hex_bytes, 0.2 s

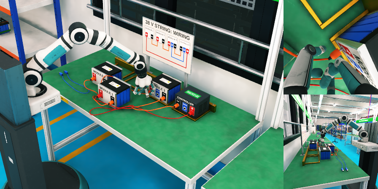R 36 1341 2084, 18 97 19, 72 0 -70, 39, tips 0 -32 150, -20 6 93, 9 24 145, -13 21 147, -26 -8 108. Base. Camera 1394, 0 54 84, 100 -1 0

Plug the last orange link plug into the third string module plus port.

7D47FD7FC7FB7EE7F1C3180082B7EB8008008008337DD80A7F17FC7FB800800800800800800
